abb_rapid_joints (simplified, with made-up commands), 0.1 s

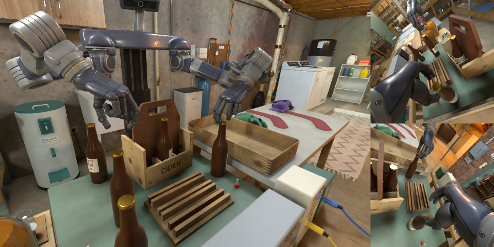R joints 50 87 -67 62 109 -83 -47, 579 -266 290, -1 8 -100, 49 87 7, 44, tips 15 17 124, 24 77 125, 6 76 125, -10 40 66, -22 39 59. L joints 25 79 -58 55 96 -89 -50, 584 98 243, -10 -6 -99, -19 98 -4, 44, tips 15 -17 124, 23 -77 125, 6 -76 125, -10 -40 66, -21 -39 60. Torso joints 591. Base. Camera 1034 -359 463, -78 51 -36, 53 85 3
T_ROB_R: MoveAbsJ [50.2,87.3,-67.3,61.9,109.1,-83.0,-47.2], v10, fine, tool0;
T_ROB_R: g_MoveTo 44.1;
T_ROB_R: Set_thumb [14.5,17.4,124.0];
T_ROB_R: Set_index [24.2,76.8,125.4];
T_ROB_R: Set_middle [6.4,76.1,125.2];
T_ROB_R: Set_ring [-10.0,40.4,66.2];
T_ROB_R: Set_little [-21.6,39.4,59.2];
T_ROB_L: MoveAbsJ [24.6,78.7,-58.0,54.7,96.2,-88.8,-49.6], v10, fine, tool0;
T_ROB_L: g_MoveTo 44.3;
T_ROB_L: Set_thumb [14.6,-17.4,124.2];
T_ROB_L: Set_index [23.4,-76.8,124.9];
T_ROB_L: Set_middle [6.3,-76.4,125.1];
T_ROB_L: Set_ring [-9.6,-39.9,65.9];
T_ROB_L: Set_little [-21.1,-38.7,59.9];
Set_torso [591.1];
Set_base [0.0,0.0,0.0];

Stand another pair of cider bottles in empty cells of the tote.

T_ROB_R: MoveAbsJ [45.6,86.6,-69.0,51.7,107.9,-82.1,-48.9], v500, fine, tool0;
T_ROB_R: g_MoveTo 44.6;
T_ROB_R: Set_thumb [14.4,17.0,124.0];
T_ROB_R: Set_index [24.2,77.3,125.4];
T_ROB_R: Set_middle [6.3,76.1,125.1];
T_ROB_R: Set_ring [-10.1,40.4,66.3];
T_ROB_R: Set_little [-21.4,39.5,58.9];
T_ROB_L: MoveAbsJ [24.7,78.6,-58.0,55.0,96.2,-88.7,-49.5], v20, fine, tool0;
T_ROB_L: Set_middle [6.3,-76.7,125.1];
T_ROB_L: Set_ring [-9.7,-39.9,65.8];
T_ROB_L: Set_little [-20.9,-38.7,60.0];
Set_base [-0.1,0.1,0.0];
